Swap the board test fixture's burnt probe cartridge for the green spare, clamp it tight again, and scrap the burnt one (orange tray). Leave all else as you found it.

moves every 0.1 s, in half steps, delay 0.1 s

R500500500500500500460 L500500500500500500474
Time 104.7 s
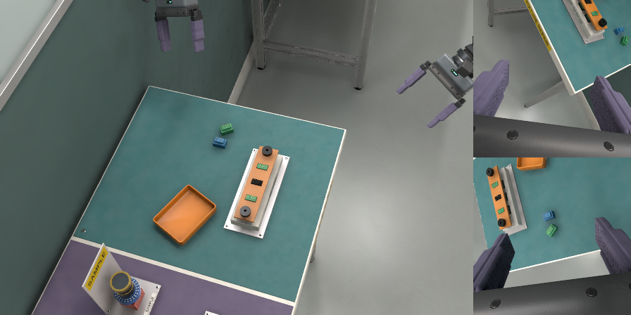C558 R448765493503579438415535540094e462693607 L581777450429561466442476578094e685699514

R504500496503512492460 L491492491500500496500
R511502489505532478460 L477480478501500488500
R519502479506554466500 L460468465503502480500
R524502474509572456460 L449458457506502474500
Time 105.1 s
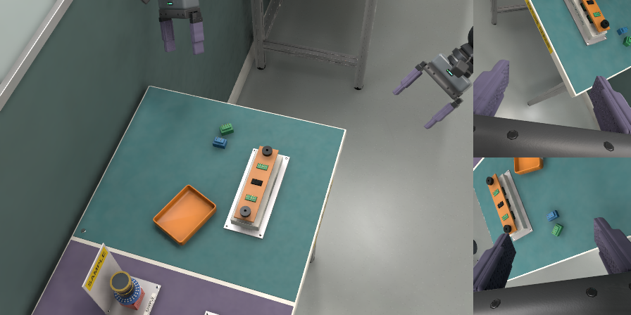C558 R449765491502580440428543555084e464695606 L578774447433566467441479578090e684699511

R528502472509582453463e559558464 L443452448506500472500
R528502470507584452500e567560460 L442450444504496474500
R528504472505586452500e569554456 L444450440502490476500
R526502472505588454500e573550453 L444450436499484480500
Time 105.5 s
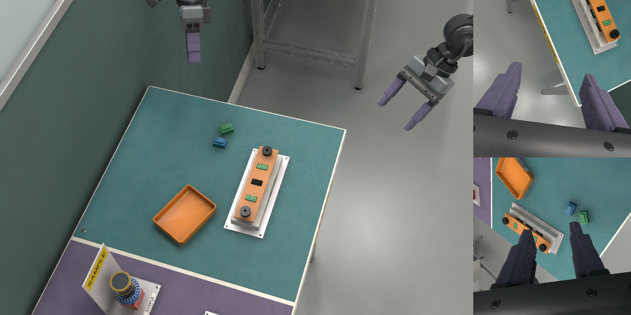C558 R456766485496584445491554584040e476707599 L565764436447579468436489576068e672704498

R526502472503588456500e582546449 L448452432495478486500
R526504474501588456500e588542446 L454454431491474489500
R526504476501588456500e592534446 L458456433488472493500
R526504476501588458500e590524450 L462460435486470499500
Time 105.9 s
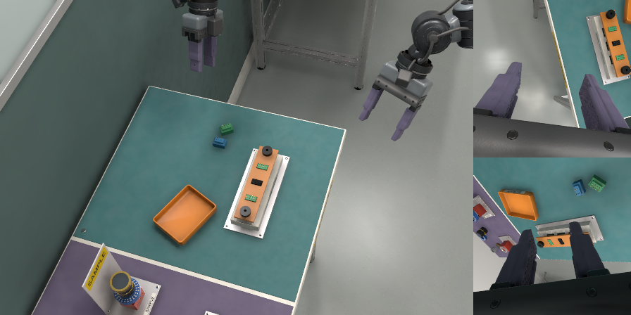C558 R461766479490587452562543565040e494717587 L554753421462581456423499564068e654707486

R526504478499590460500 L470464442486470503500
R526504478499592460500 L474468446484470507500
R524502478499592462500 L475472448481472509500
R521502479498590464500 L477472450481474511500
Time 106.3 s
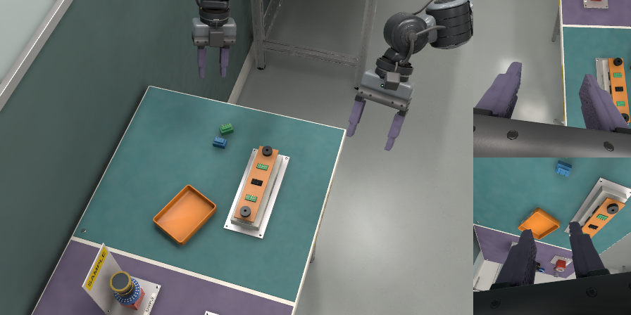C558 R467767473487590459599516505040e511721577 L547745408472575440411503545068e645705479

R521504481496590466500 L483476461485480511500
R521504479496592466500 L488482471489486507500
R519504483498594466500 L493490484492490503500
R519502481498594468500 L496496494496496502500
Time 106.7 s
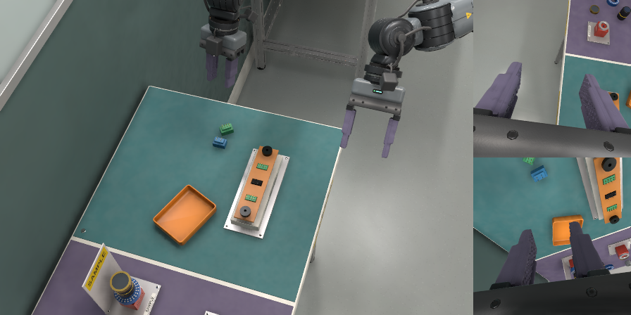C558 R472768469486593467579490439040e514722572 L544741400477566429405500532068e641700471

R519502483498594470500
R519504485498594472500
R517504485500594472500
R517504485500594474500
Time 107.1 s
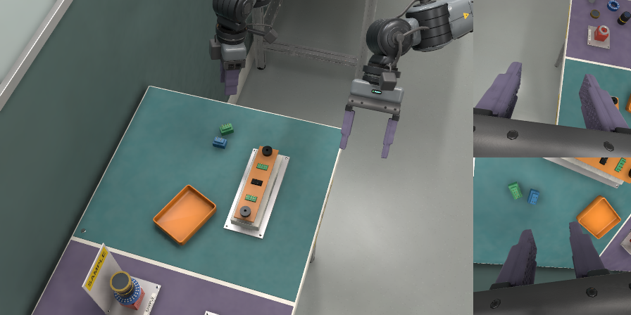C558 R476769465487596475515477404040e510722565 L543741400477566428405500531068e641699470

R517502485500594476500
R517504489502594476500
R515504489503594478500
R515502489503594480500
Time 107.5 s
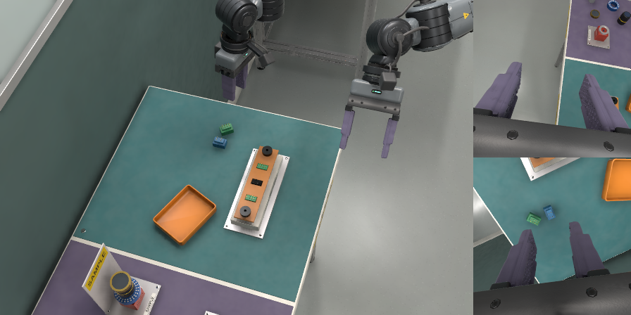C558 R480770462491598484443481420040e507721554 L543741400477566428405500531068e641699470

R515502489505594482500
R517504489507594482500e477488454
R515502489507594486500e480488463
R513502491509592489500e486488469
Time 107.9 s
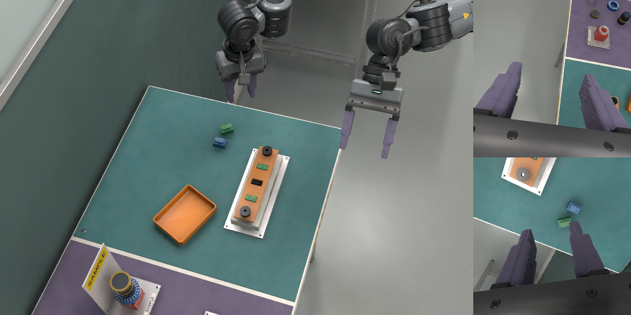C558 R483770460496600493402494479040e502718543 L543740399477566428405500531068e641699470

R511502491509578491500e492490473
R511502493506558494500e497494482
R506502496504536496500e499498490
hold
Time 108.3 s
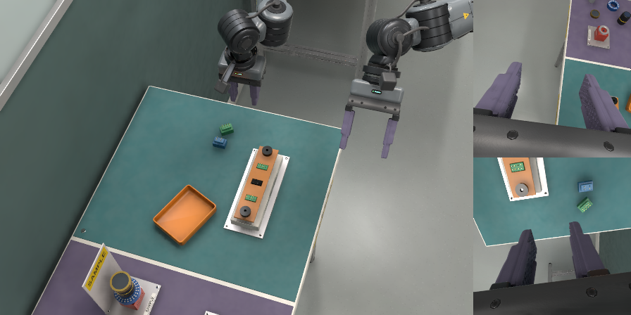C558 R486771458499600500405500531040e500716538 L543741399477566428405500531068e641699470

R500500500500502500500
hold
hold
B500498506
B500494521
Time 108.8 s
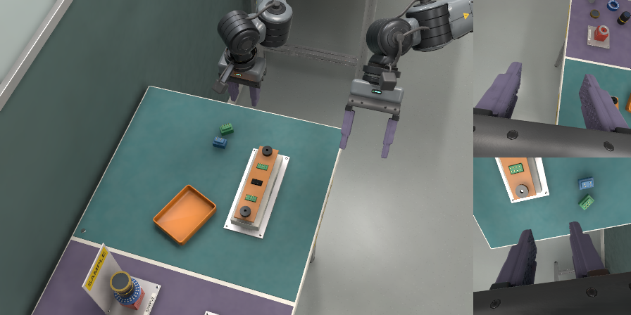C558 R486771458500600500406500534040e500716537 L543741400477566428405500531068e641699470

B499488538
B499485549
B499486548
B500489537
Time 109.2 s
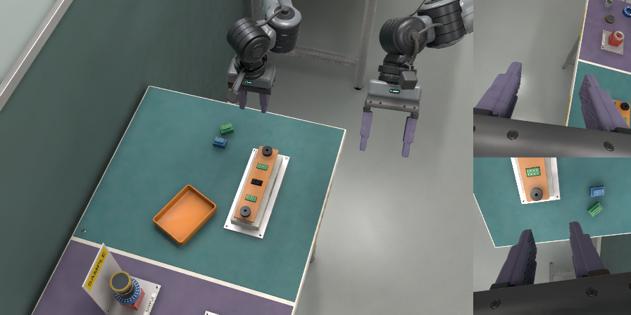C558 R492771451500600500403500524040e498716532 L555741399484566426402500521068e645699479

B500494518
hold
hold
R502500500
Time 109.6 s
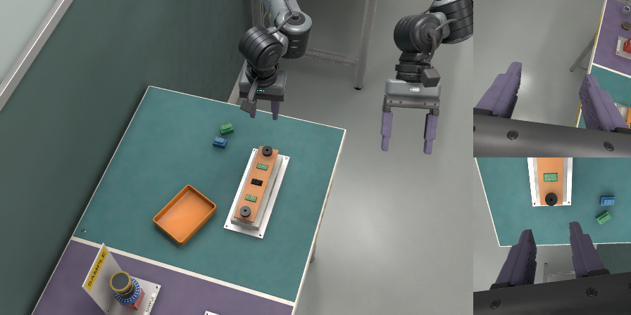C558 R496771447500600500401500517040e497716527 L563741399489566425401500514068e648699486

hold
hold
hold
R500506500e500506500 L500506500
R500518500e500518500 L500518500e500518500
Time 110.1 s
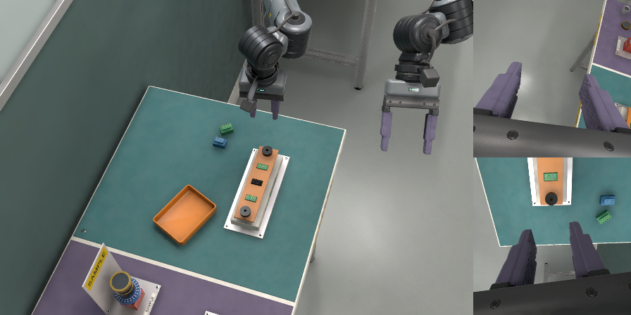C558 R496771447500600500402500517040e497716528 L563741399489566425401500514068e648699485

R500530500e498532500 L500530500e500532500
R500542500e502540500 L500542500e500540500
R498552500e510542501 L500552500e500542500
R500550500e510542501 L500550500e500540500
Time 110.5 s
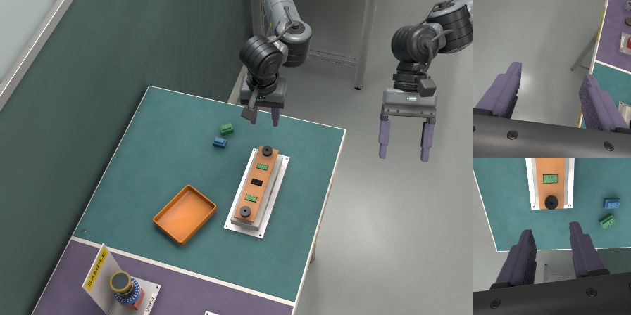C558 R496779447500600500402500517040e497722528 L563749399489566425401500514068e647705485

R500542500e502540500 L500542500e500540500
R500538500e498540500 L500538500e500540500
R500542500e500540500 L500542502e500540500
R500540500e500540500 L500542502e500540500
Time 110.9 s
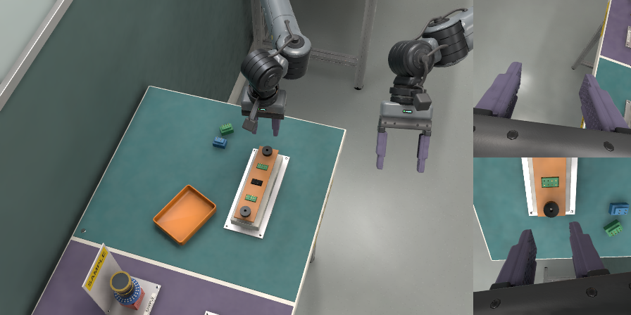C558 R496789447500600500402500517040e499731528 L563758399489566425401500514068e647714485

R500540500e500540500 L500540500e500540500
R500538500e498540500 L500538500e500540500
R500540500e500540500 L500540500e500540500
R500538500e498540500 L500538500e500540500
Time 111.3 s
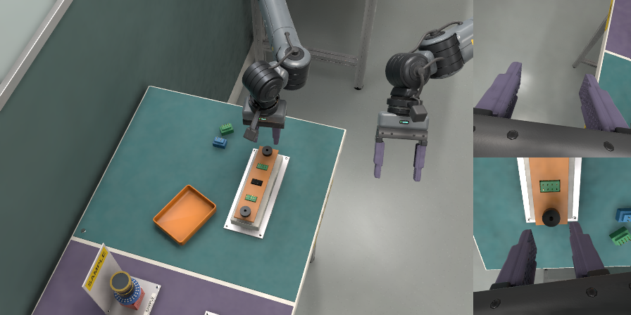C558 R496797447500600500402500517040e499740528 L563766399489566425401500514068e647723485

R500530500e488540499 L500530500e500540500
R500516500e486528499 L500516500e502530500
hold
hold
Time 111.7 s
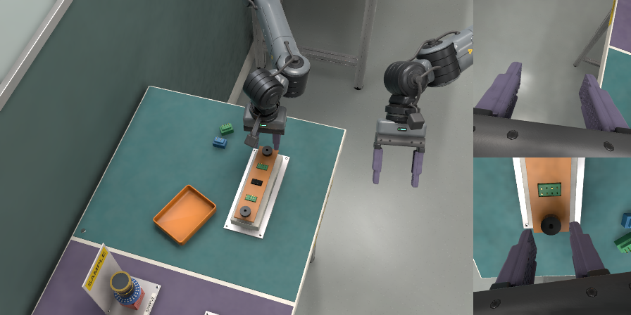C558 R496803447500600500402500517040e497748528 L563773399489566425401500514068e648731485

hold
hold
hold
R500520498
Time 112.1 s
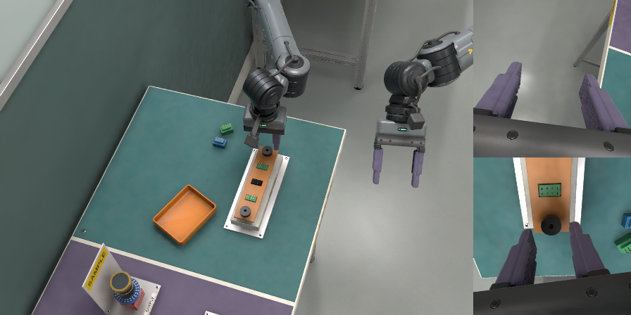C558 R496803447500600500402500517040e497748527 L563773399489566425401500514068e648731485

R500538496
R502540498
R500530500500500500474
R498518500
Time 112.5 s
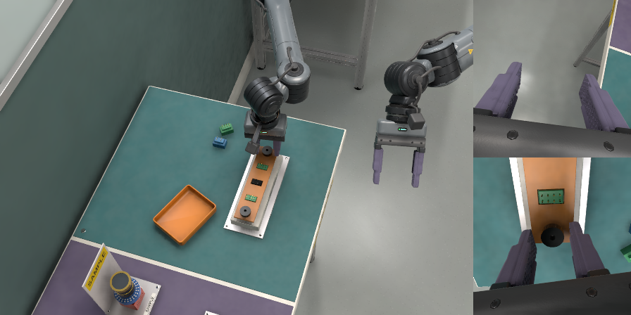C558 R497810447500600500402500517040e504748527 L563773399489566425401500514068e648731485

R500506500
hold
hold
hold
hold
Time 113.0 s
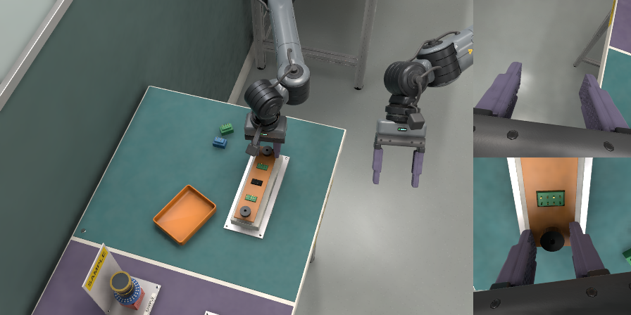C558 R497811447500600500401500517040e506748527 L563773399489566425401500514068e648731485

hold
hold
hold
R500500500500454500500
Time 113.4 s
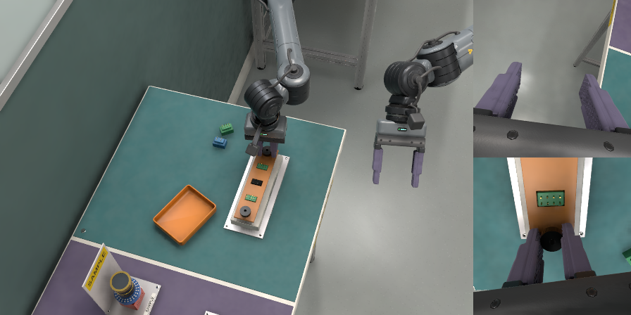C558 R497811447500600500401500517025e506748527 L563773399489566425401500514068e648731485

R500500500500408500500
R500500500500394500500
R498500500500392500500
R498500500500392500500
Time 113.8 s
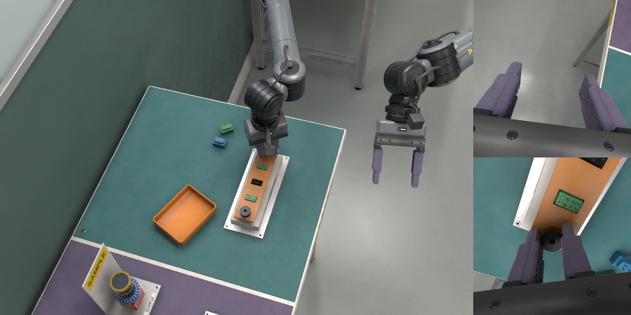C558 R497811447500600500407500464025e504750531 L563773399489566425401500514068e648731485

R498500500500392500500
R498500500500392500500
R498500500500392500500
R498500500500392500500
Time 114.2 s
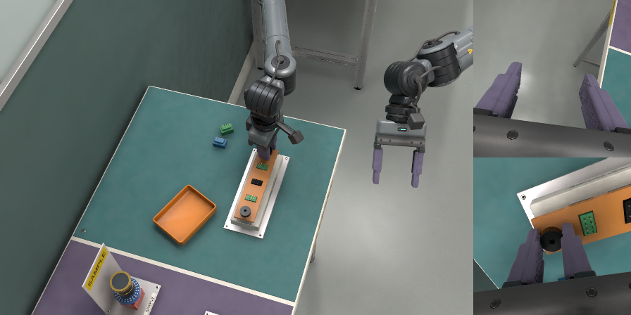C558 R497811447500600500463500407025e503751535 L563773399489566425401500514068e648731485

R498500500500392500500
R498500500500392500500
R498500500500392500500
R498500498500390500500
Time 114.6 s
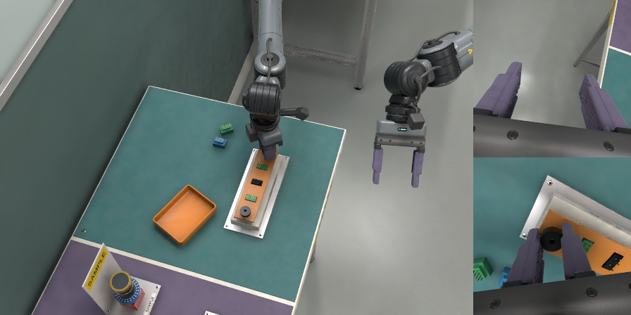C558 R497811447500600500543500410025e502752537 L563773399489566425401500514068e648731485

R498500498500392500500
R498500498500392500500
R498500498500392500500
R500500498500392500500
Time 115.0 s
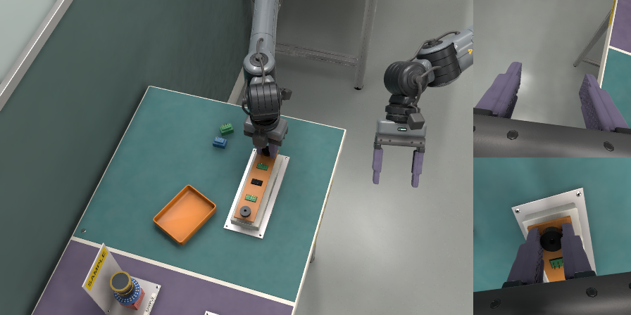C558 R497811447500600500595500470025e502752537 L563773399489566425401500514068e648731485

R500500498500390500500
R500500498500392500500
R500500498500392500500e488492475
R500500498500392500500
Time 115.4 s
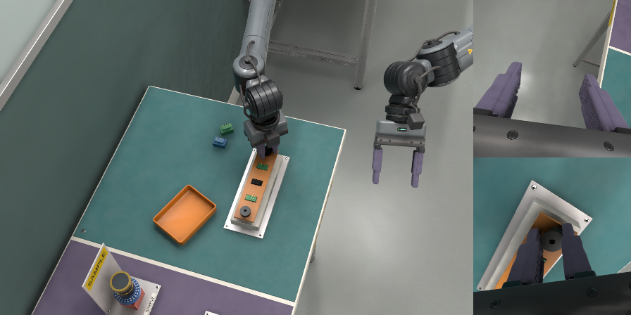C558 R497811447500600500587500549025e501751534 L563773399489566425401500514068e648731485

R500500498500392500500
R500500498500390500500
R500500498500392500500
R500500500500392500500e485492483
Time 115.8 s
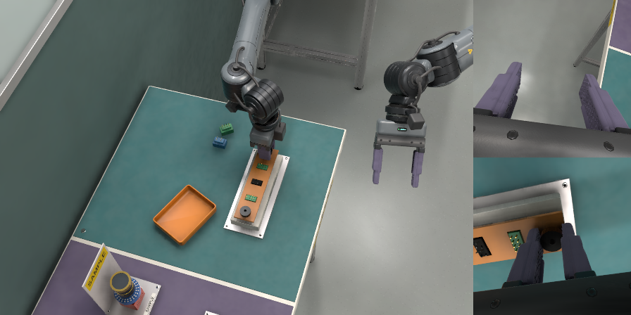C558 R497811447500600500523500597025e497749528 L563773399489566425401500514068e648731485

R500500500500392500500e494498496
R500500500500392500500e500500500
R500500500500392500500e498500498
R500500500500392500500e496500498
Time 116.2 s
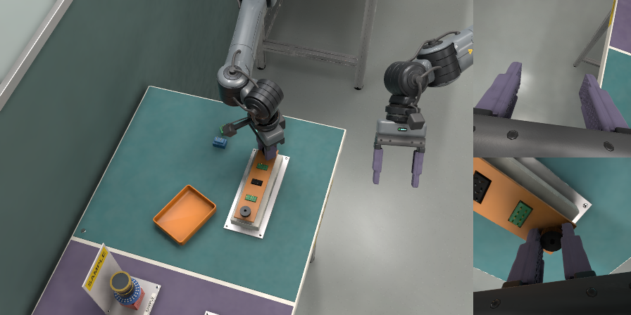C558 R497811447500600500444500583025e496748526 L563773399489566425401500514068e648731485

R500500500500394500500e498500500
R500500500500394500500e500500502
R500500500500398500510e502502502
R500500500500430500500
